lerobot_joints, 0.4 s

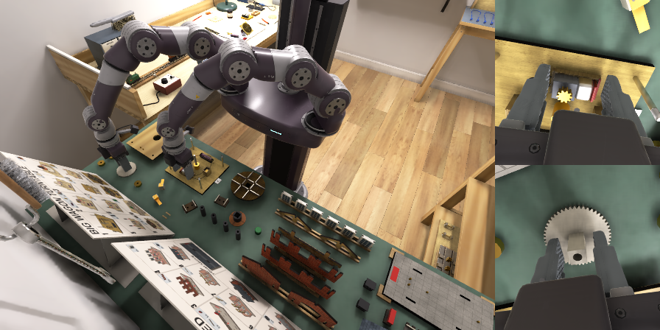R joints 22 52 13 75 0 40 -15, 514 -369 791, 0 1 -100, -12 -99 -1, 33. L joints -45 50 16 71 -1 43 45, 412 -158 801, 1 0 -100, 0 -100 0, 56. Torso joints 643. Base. Camera 731 349 1508, -52 -36 -77, -58 82 1
{"right_j1.pos": 21.7, "right_j2.pos": 52.0, "right_j3.pos": 12.8, "right_j4.pos": 74.8, "right_j5.pos": 0.5, "right_j6.pos": 40.2, "right_j7.pos": -15.0, "right_grip.pos": 35, "left_j1.pos": -44.7, "left_j2.pos": 49.9, "left_j3.pos": 16.4, "left_j4.pos": 70.8, "left_j5.pos": -0.5, "left_j6.pos": 42.5, "left_j7.pos": 45.4, "left_grip.pos": 59, "t1.pos": 642.6, "forward.pos": 0.0, "left.pos": 0.0, "turn_left.pos": 0.0}

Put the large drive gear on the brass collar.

{"right_j1.pos": 21.6, "right_j2.pos": 52.3, "right_j3.pos": 12.9, "right_j4.pos": 74.6, "right_j5.pos": 0.3, "right_j6.pos": 39.6, "right_j7.pos": -14.8, "right_grip.pos": 8, "left_j1.pos": -44.8, "left_j2.pos": 46.5, "left_j3.pos": 15.2, "left_j4.pos": 72.0, "left_j5.pos": -0.5, "left_j6.pos": 46.0, "left_j7.pos": 45.4, "left_grip.pos": 59, "t1.pos": 642.5, "forward.pos": 0.1, "left.pos": -0.2, "turn_left.pos": 0.0}
